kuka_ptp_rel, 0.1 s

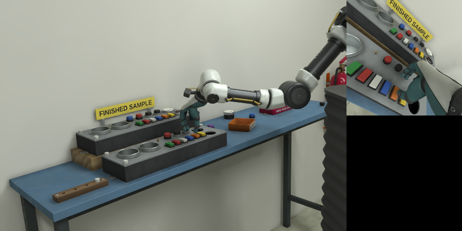R joints 37 -3 65 -33 -81 55, 603 -286 94, -1 0 -100, 59 -81 0, 36, tips 15 22 124, 24 72 125, 7 73 125, -10 39 65, -21 39 59. Torso joints 442. Base. Camera 787 1226 535, -7 -97 -24, -99 9 -6

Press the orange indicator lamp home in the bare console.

PTP_REL {A1 -0.17, A2 0.02, A3 -0.70, A4 -0.06, A5 0.72, A6 0.45}
GRIP(36.1)
